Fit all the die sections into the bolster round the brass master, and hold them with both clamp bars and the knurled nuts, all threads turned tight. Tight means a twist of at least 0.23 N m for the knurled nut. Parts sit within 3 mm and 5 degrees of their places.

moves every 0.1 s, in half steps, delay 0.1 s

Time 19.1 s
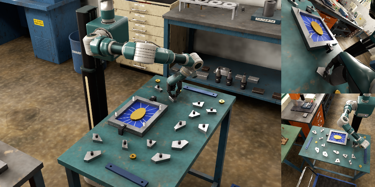C533 R537746626500600499400500494002t515535625i516559625m506544570r490540562l479540557e498666595

Rt500510497i501491497m500500497r500500497l500500498
R497500503m500500497r500500497l500500498
R497488503m500500497l500501498
R497472503m500500497r499501498l500501498
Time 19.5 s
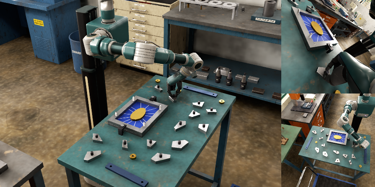C533 R536746626500600499400500494001t515535624i516558625m506544567r491540559l479540554e498666595

R497448501
R491430497500506500500t501510497m500501498r500501498l500501498
R467428480500530500500e458454464
R440440459500554500500
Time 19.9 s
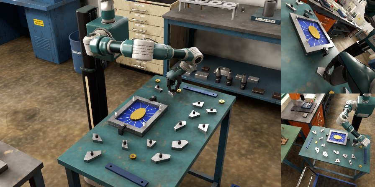C533 R534733625500600499400500502002t515535624i516558625m507545564r490541557l478541551e493659591

R417464441500574500500i502490497m500500499r499502499
R407484433500584500500
R403496431499588502500
R408500437499586502500
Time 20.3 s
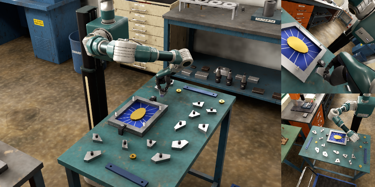C533 R516729611500600498417501555002t515535624i516558625m507545563r490543556l478541551e468656572

R419506448502574501500
R436516458502558501500e392516463
R462528476499534502500e437512481
R486532491499514502500
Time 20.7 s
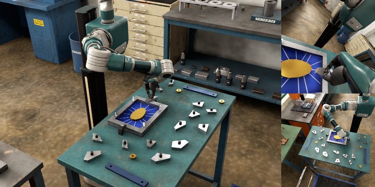C533 R503731602500600499445500584002t515535624i517558625m507545563r490543556l478541551e448658564

R497522501
R499508502t502510497i501491497
hold
hold
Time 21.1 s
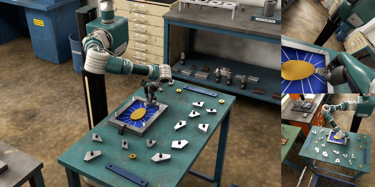C533 R503736601499600499448500585002t515535624i516558625m507545563r490543556l478541551e446660564

hold
hold
R501500504500508500500
R501502504503514499500
R499502504503512499500
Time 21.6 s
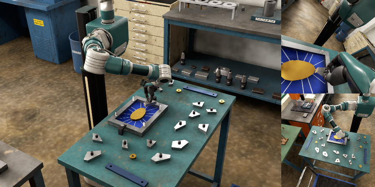C533 R503736602499600499449500586002t515535624i516558625m507545563r490543556l478541551e446660564

R497502501
R499504504
R499506504
R501508504
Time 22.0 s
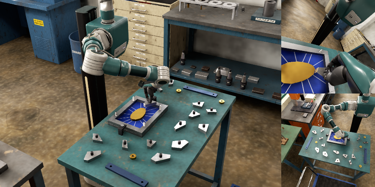C533 R502737602500600501454499589002t515535624i516558625m507545563r490543556l478541551e444661563

R499506502
R501504503
R502502505
R502504507
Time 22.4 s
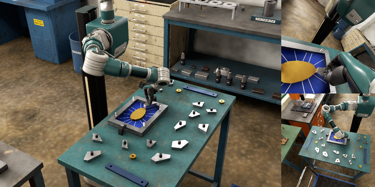C533 R503739602500600501454499589002t515535624i516558625m507545563r490543556l478541551e445661563

R501504504
R499508502
R497510501
R497512501e497516497
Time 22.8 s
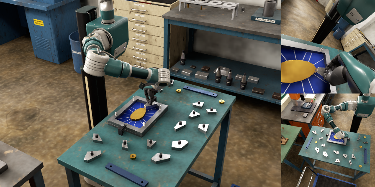C533 R503741602500600501453499588002t515535624i516558625m507545563r490543556l478541551e446662563

R497510501e495520496
R497506501e497518497
Rt503510497
R499498504
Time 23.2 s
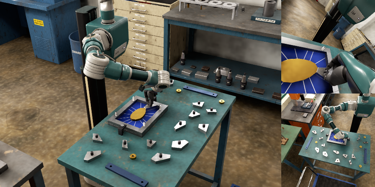C533 R503743602500600501453499589002t515535624i516558625m507545563r490543556l478541551e445665562

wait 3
R499500502
R499504502
R499506502
hold
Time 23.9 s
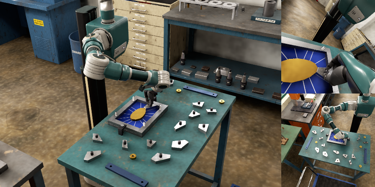C533 R503743602500600501453499588002t516535624i516558625m507545563r490543556l478541551e445665562

R499508502
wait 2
R499504502t501505499i500495499
R499498502t499500500i500499500
R499488504t500499500i500501500
R499476504t500498500i500502500
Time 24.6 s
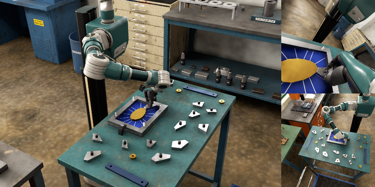C533 R503742602500600501453499588004t515534625i516559626m507545563r490543556l478541551e445665562

R500460511498500499500t501498500i500502500
R503452520t501498500i500503500
R510460548500498500500t500493500i499506500m500500502r500499502l501498502
R520474575500496500500m500499507r500498506l500498505
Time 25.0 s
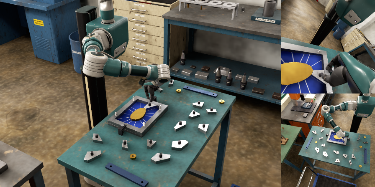C533 R504734606500600500453500588009t516530625i516563626m507545563r490542556l478541551e445662563

R528488599497494501500t499496500i499504500m500499505r500499504l501498505
R530496611498494499500m500499507r500499503l500500503e576484525
R529500615m500500505r500498503l501500502e578484530
R528500612501496498500m500500505r500498503
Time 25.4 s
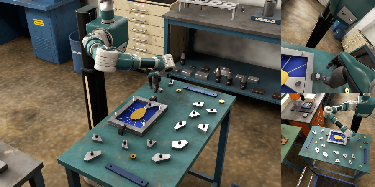C533 R510733627500600499450501586014t515526625i515567626m507543571r490540562l478539556e460658568

R527500609500494500500r500499503l501499502
R527506603l500500502
R523518585501496498500
R518532564501498498500r500501501l500500501
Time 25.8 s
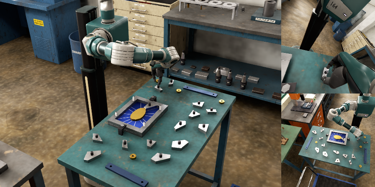C533 R514734646500600499447501585014t515526625i515567626m507544574r490539565l479539558e473658575

R510536538r500501501
R502534518r500501501
R498522506
hold
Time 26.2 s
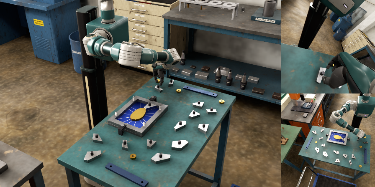C533 R516741652500600499446501584014t515526625i515567626m507544574r490540566l478539559e481661579

hold
hold
R499510502500498500500t500506500i500494500
R497520501500496500500
R497524501t500506500i500494500
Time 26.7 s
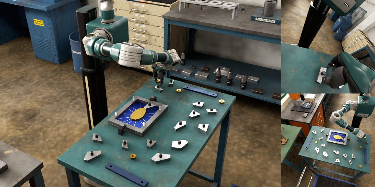C533 R516742652501600499446501584012t515527625i515566626m507544574r490540566l478539559e481662579

R499518502t500506500i501494500
R499512502t500506500i501494500
R499506502t500501500i501494500
Rt501505498i501496498
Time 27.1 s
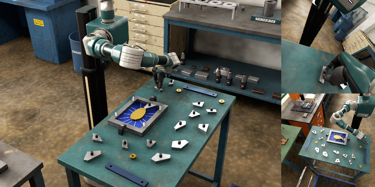C533 R516746652500600499445501583002t515534625i516559626m507544574r490540566l478539559e482664579

Rt501509497i501492497m500500498r500500498l501501498
Rt501510497m500500497r500500497
R499502502m500500497r500500497l501500497
Rm500500497r500500497l500500498
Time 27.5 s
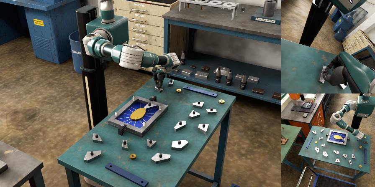C533 R516746652500600499445501583002t515534625i516558626m507544572r490540564l479539558e482664580

Rm500500497r500500497l500500498
Rm500500497r500500497l500501498
hold
Rt501510497i501491497m500500497r500501498l500501498
Rt502511497i502490497m500500497r500501498l500501498
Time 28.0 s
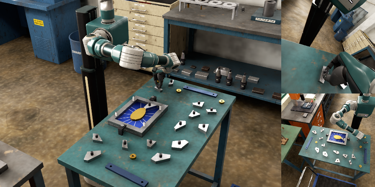C533 R516746652500600499445501583002t515534625i516558626m507544568r490540560l479540554e482665580

R499500502m500500497r500501498l500501498
R499488502m500500497r500501498l500501498
R499474502m500501498
R499452504
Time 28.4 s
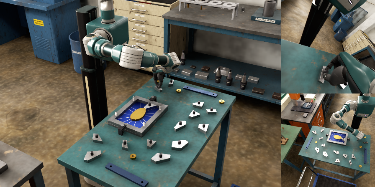C533 R516745652500600499445501583001t515535625i516558626m507544564r490542557l478542552e482664579

R494436498498496499500i501489496r500501499
R482430472498482499500
R467438444500466500500
R453460417502450501500e454484475
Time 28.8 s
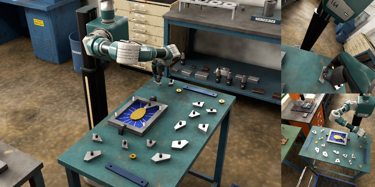C533 R514732648501600498438502579002t516535625i516558626m507545563r490542556l478542551e479658578

R446482402499440502500
R443496397497436501500
R442498394497436501500
R440500394499436502500
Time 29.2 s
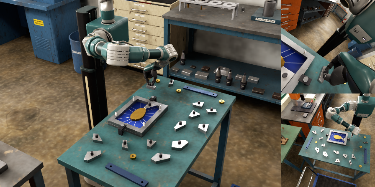C533 R503729628501600499412502547002t516535625i516558626m507545563r490542556l478542551e468656572

R440500394499436504500e439500474
R442500394497434501500e434498476
R442500394497434501500e424502475
R440500394497436501500e416506479
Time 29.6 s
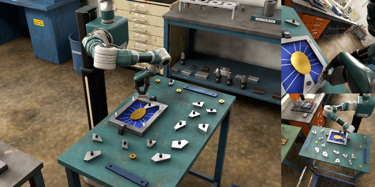C533 R492729606501600500400501504002t516535625i516558626m507545563r490542556l478542551e455657567

R440500394497436501500
R442500396497436501500
R444500401497440503500
R451508417497448503500
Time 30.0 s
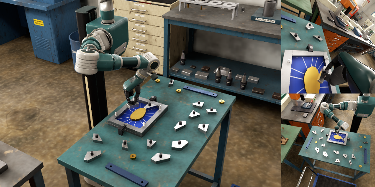C533 R479729581501600500410501456002t516535625i516558626m507545563r490542556l478542551e430661562

R462518435497460501500
R477528462497476501500t500511496r499501499
R492532487e484506498
R500522500498496499500
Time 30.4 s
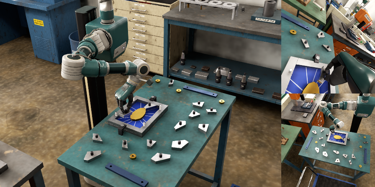C533 R474733572500600500420500440002t516535624i516558626m507545563r490543556l478542551e420665562

hold
R497500501498500499500
R497498501
hold
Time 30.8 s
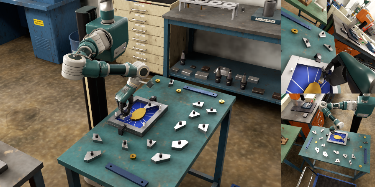C533 R474735572500600499421499439002t515535624i516558626m507545563r490543556l478542551e421665562

hold
R500500506497492501500
R500504506497486501500
R500506506497488501500
R499506504
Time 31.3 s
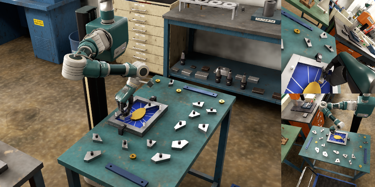C533 R474736572500600497424498434002t515535624i516558626m507545563r490543556l478542551e421665562

R499506504
R499506504
R499506504
R499506502
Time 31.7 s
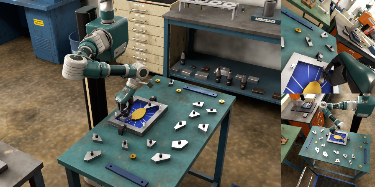C533 R474737572500600497425498434002t515535624i516558626m507545563r490543556l478542551e422665561

R497506501
R496504501
R496504501
R497504501
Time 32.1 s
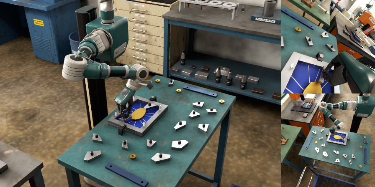C533 R474739572500600497425498434002t515535624i516558626m507545563r490543556l478542551e422666561

R499508502
R501510503
R501512503
R499510504
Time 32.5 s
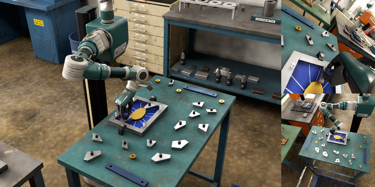C533 R474741572500600497425498434002t515535624i516558626m507545563r490543556l478542551e422667561

R499506504
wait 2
Rt500505499i501494498
R499496502t500499500i500499500
R499488502i500501500
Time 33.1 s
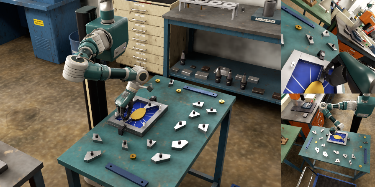C533 R474742572500600497425498434002t515534624i516558626m507545563r490543556l478542551e422667561

R499476502t500499500i500502500
R499460496t501499500i500502500
R500452483500504500500t500498500i499503500
R500462453501512498500t500493500i499508500m500498503r500498504l501498502
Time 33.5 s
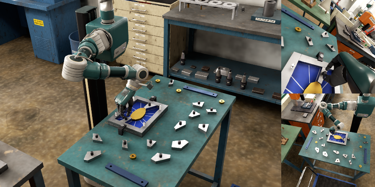C533 R474738571500600497425498434005t515533625i516560626m507545563r490543556l478542551e421666561

R501478422503518499500t500494500m500499503l500499503
R500492400502522501500m499499507r500498507l501498506e484498503
R501496390500526500500m499500506r500500504
R503500391498526499500m500500504r500500502l500500502
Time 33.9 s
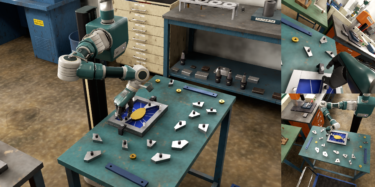C533 R474732557500600499418499443014t515526625i515567626m507544567r490541560l478540554e416666562

R501504396498524499500m500500502r500500502l500500502
R499514413498520499500m500500502
R501526432498516499500m500500502r500500502l501499502
R499534461m500500502r500500502
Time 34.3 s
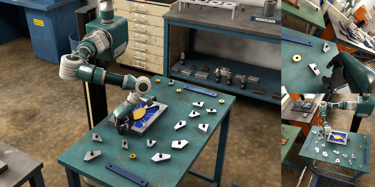C533 R474734535500600499410499457015t515526625i515568626m506543572r490541564l478539558e419666562

R500532483498504499500m500501502
R499520497l500500501
hold
hold
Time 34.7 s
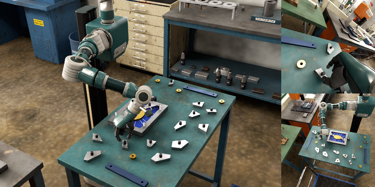C533 R475740530500600499408500461015t515526625i515568626m506544574r490541566l479539560e422667561

hold
R501508504498498499500t500506500i501493500
R501518504498496499500
R499522502500496500500t500505500i501493500
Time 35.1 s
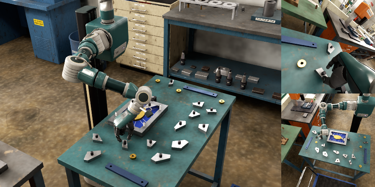C533 R475741530500600498408500461011t515529625i515565626m506544574r490541566l478539560e422667561

R499518502t500505500i501493500
R499512504t499505500i500493500
R499506504t499505500i500493500
Rt500503499i500494498
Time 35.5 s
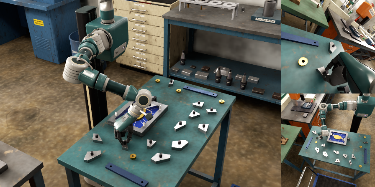C533 R475745530500600499409500459003t515534625i516559627m506544574r490541566l478539560e423668561

Rt501507497i502490496m500500497r500500498l501501498
Ri501491496r500500497
Rt501505498i501495498m500500497l501500497
Rm500500497r500500497l500500497
Rm500500497r500500497
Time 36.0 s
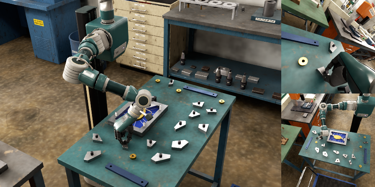C533 R475745530500600499409500459002t515533624i516557626m506544571r490541563l479539558e423669561

hold
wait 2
R499496502
R499486502
R499472502
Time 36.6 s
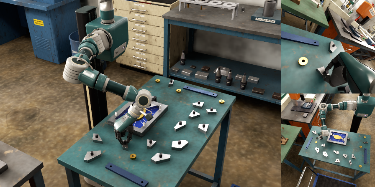C533 R475745530500600499409500459003t515533624i516557626m507544569r490541561l479539555e422668561

R501452504
R502436511500496500500e490482503
R515434535500478500500t501506499i501494498m500500499r500501499l500501499e488478504
R531442562500458500500t501507498i501493497m500500498
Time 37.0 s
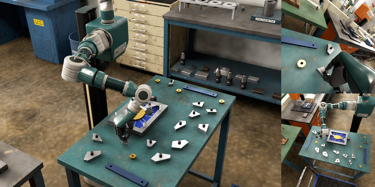C533 R475737530500600499409500459003t515533624i516557626m507544569r490541561l479539555e421667561

R545464588500442500500t501508498i501492497m500500498r500501498l500501498
R551482601499434502500t500510497i501491497m500500497r500501498
R555496607499428502500t501510497i502490497m500500497r500501497l500501498
R555498607500426500500t501511497
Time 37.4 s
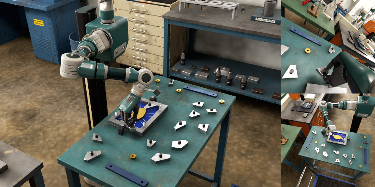C533 R483729546500600498430499428002t515533624i516557625m507544566r490542559l478541553e420664562

R554498609501426498500m500501498r500501498l500501498e527482501
R553498608503428499500
R553498606502430501500
R552500599500432500500
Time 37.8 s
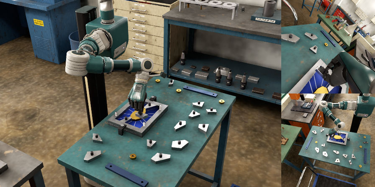C533 R494729568501600498476499403002t515534624i517557626m507545563r490543556l478542551e426660562

R544506586500442500500
R533516567501456498500
R518528538503474499500e521502501
R507532515
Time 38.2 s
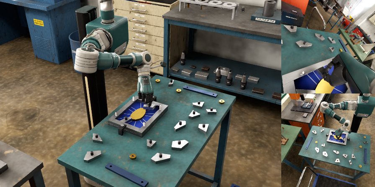C533 R504732587501600498519498402002t515534624i517557626m507545563r490543556l478542551e437658563

R501520504
R499508504500500500500
R499498502
hold
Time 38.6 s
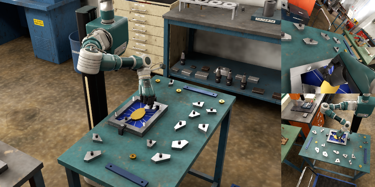C533 R504736587500600499522499402002t515534624i517557626m507545563r490543556l478542551e439659563

hold
R499500502496510499500
R497502501494520498500
R497504501496516499500
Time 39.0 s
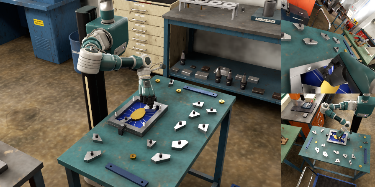C533 R504736587501600499519498402002t515534624i517557626m507545563r490543556l478542551e439659563

R499504502
R497504501
R499506504
R499506504
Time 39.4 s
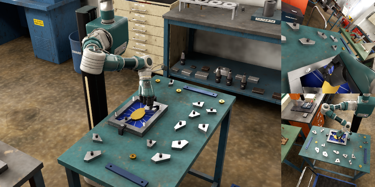C533 R504737587501600497513497401002t515534624i517557626m507545563r490543556l478542551e442659563

R501506503
R502504501t502510497
R504504501
R503504503
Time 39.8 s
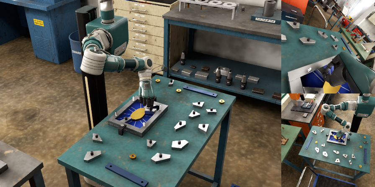C533 R504739587501600497513497401002t515534624i517557626m507545563r490543556l478542551e443660563

R501506503
R499508502
R497510501
R499510502
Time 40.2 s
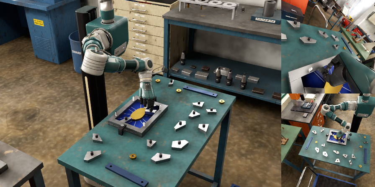C533 R504740587501600497513497401002t515534624i517557626m507545563r490543556l478542551e443661563

R499510502
R499506502
R499502502
hold
